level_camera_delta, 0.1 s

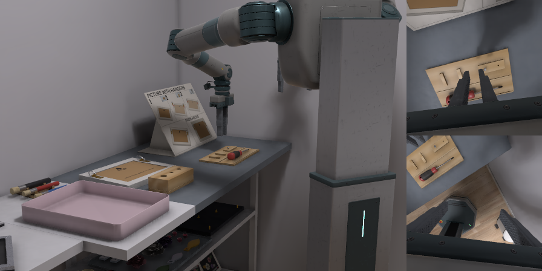R 380 285 2237, 0 100 0, 91 0 40, 128. L 82 486 2301, 0 100 -1, 55 1 84, 22. Base. Camera 580, 0 21 98, 100 0 0

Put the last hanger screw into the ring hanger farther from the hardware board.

R500500500 L530521518501500500500 B500500500
